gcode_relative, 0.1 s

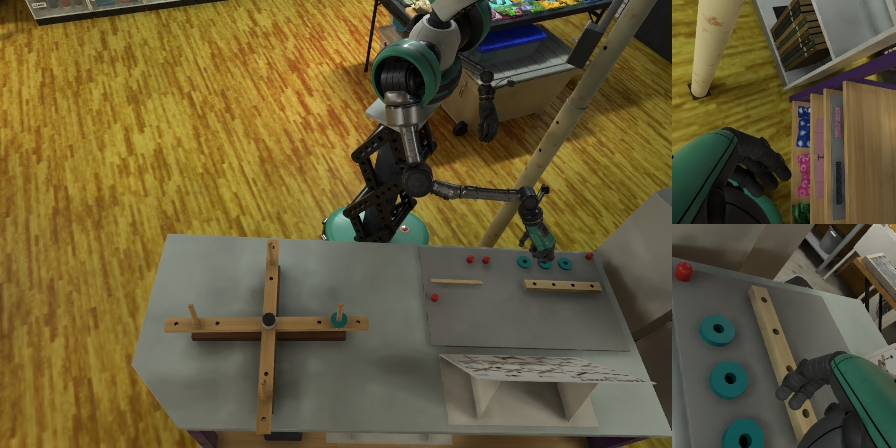R 578 -191 926, 0 0 -100, 98 -19 0, 60, tips 15 9 124, 24 84 125, 6 84 125, -10 40 66, -21 39 60. L 238 218 946, 12 -90 -41, -59 -40 70, 52, tips 15 -13 124, 21 -80 125, 4 -81 125, -12 -80 121, -27 -83 110. Base. Camera 387 -1239 2077, -27 53 -80, 83 55 8

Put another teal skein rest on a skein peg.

T1 G91 G1 X0.5 Y1.2 Z-11.8 A0.0 B0.0 C0.0 S60.4
